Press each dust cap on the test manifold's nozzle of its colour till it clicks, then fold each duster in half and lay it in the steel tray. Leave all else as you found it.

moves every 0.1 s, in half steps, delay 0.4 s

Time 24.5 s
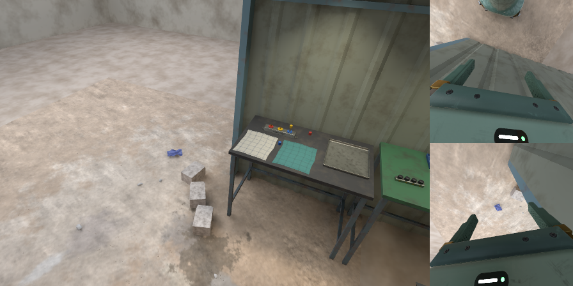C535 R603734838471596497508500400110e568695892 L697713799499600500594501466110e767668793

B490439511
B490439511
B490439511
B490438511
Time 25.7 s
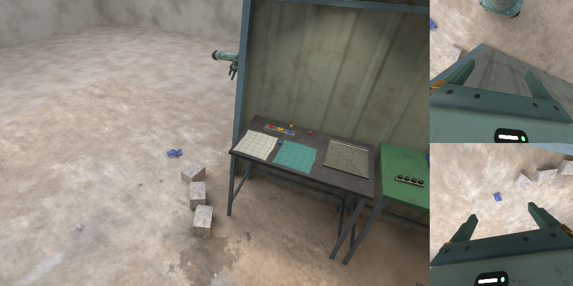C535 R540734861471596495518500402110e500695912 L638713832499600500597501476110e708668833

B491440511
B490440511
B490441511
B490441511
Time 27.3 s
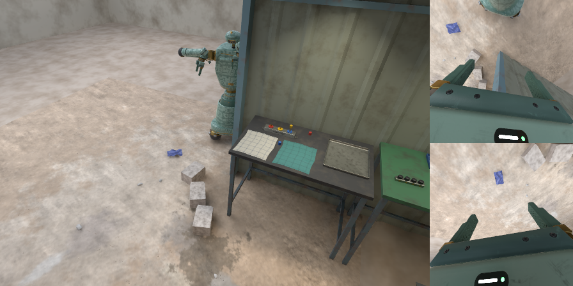C535 R459734882472596491530500405110e413695928 L559713865499600500599501488110e629668875

B493457508
B493459507
B493460507
B494462507
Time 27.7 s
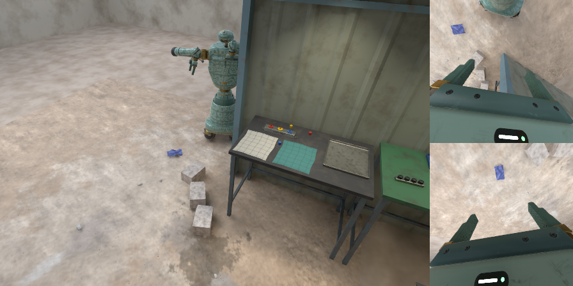C535 R442734885473596490533500405110e395695929 L542713870499600500600501490110e612668882

B494464507
B494466506
B495468506
B495470505
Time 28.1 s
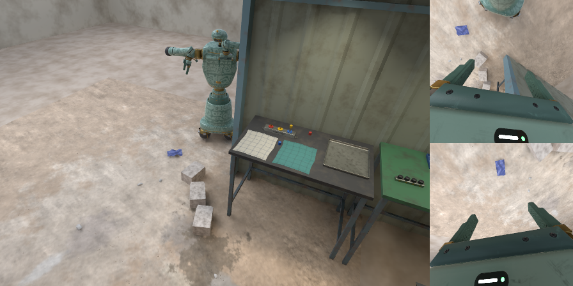C535 R427734888473596490535500406110e380695931 L528713875499600500600501492110e598668888

B495472505
B495474505
B496475505
B497478504
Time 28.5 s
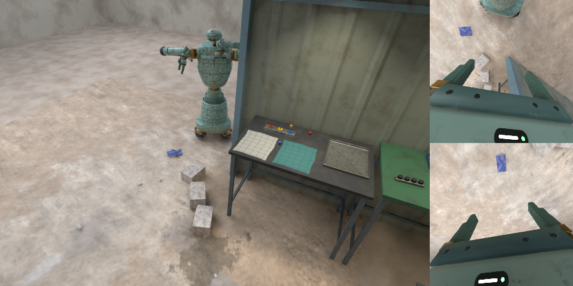C535 R415734889473596489536500407110e367695931 L516713878499600500600501494110e586668892

B497480503
B497482503
B497484503
B498487503
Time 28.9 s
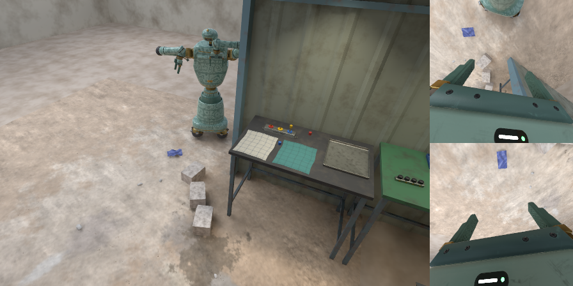C535 R405734891473596489538500407110e358695932 L507713881499600500600501496110e577668896

B498489502
B498491502
B499493501
B499495501
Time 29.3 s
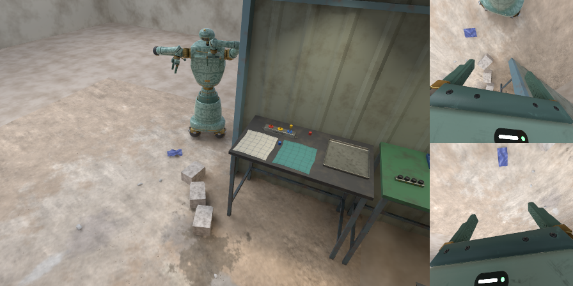C535 R399734891473596489538500408110e351695932 L500713883499600500600501497110e571668898

hold
hold
hold
hold
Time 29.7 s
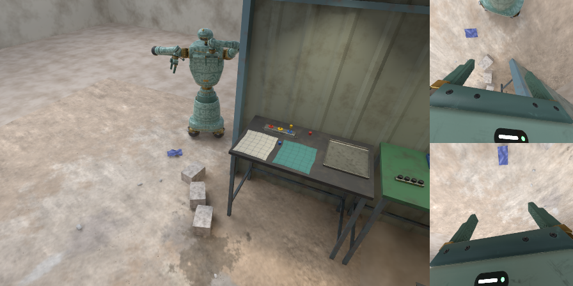C535 R396734892473596489539500408110e349695932 L497713883499600500600501497110e568668899

hold
hold
B500498501
B500496502
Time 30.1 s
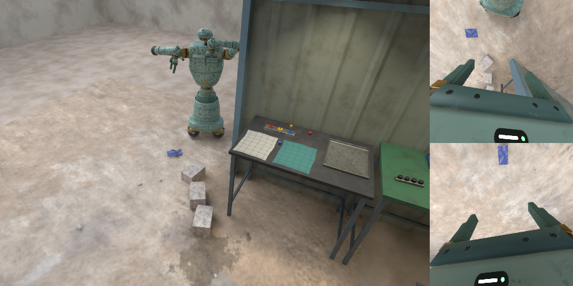C535 R396734891473596489539500408110e349695932 L497713883499600500600501497110e568668899

B500493503
B501491504
B501488505
B501485506
B500482507
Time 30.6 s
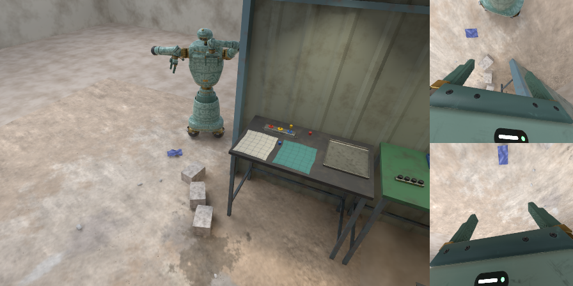C535 R395734891473596488539500408110e347695932 L497713883499600500600501497110e567668899

B501480508
B501477510
B502475511
B502472512
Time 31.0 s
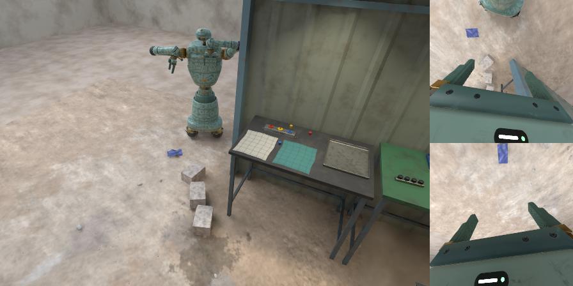C535 R391734890473596488541500409110e342695929 L493713883499600500600501499110e563668901

B502469513
B501467514
B502465515
B502462515
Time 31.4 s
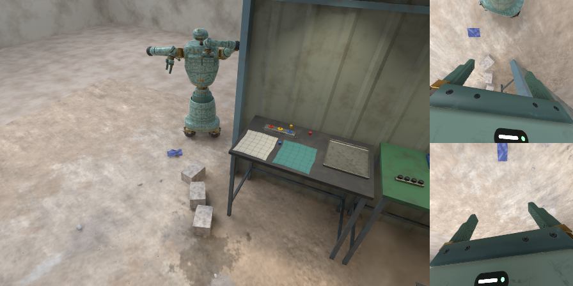C535 R384734887474596487543500410110e334695925 L486713884499600500600501502110e555668903

B502460517
B502458518
B503456519
B503453519
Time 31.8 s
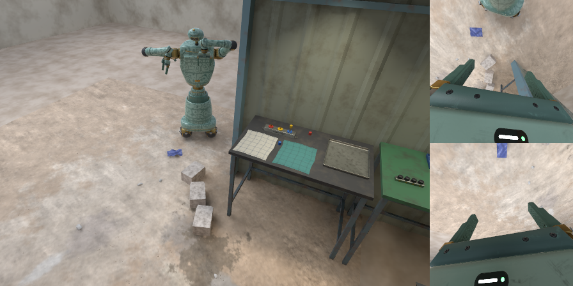C535 R374734882474596486547500412110e322695918 L476713883499600500600501506110e544668905

B503452520
B503450521
B503447522
B503446523
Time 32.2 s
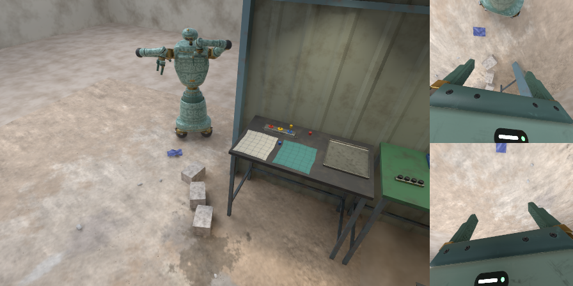C535 R362734876475596485551500414110e308695909 L464713883499600500599501511110e530668908

B504444524
B504443524
B504441525
B504440525
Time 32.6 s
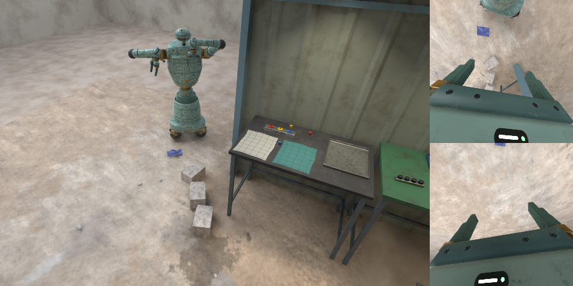C535 R348734868476596483557500418110e291695897 L449713881499600500598501517110e513668910

B504438526
B504437526
B505436527
B505435528
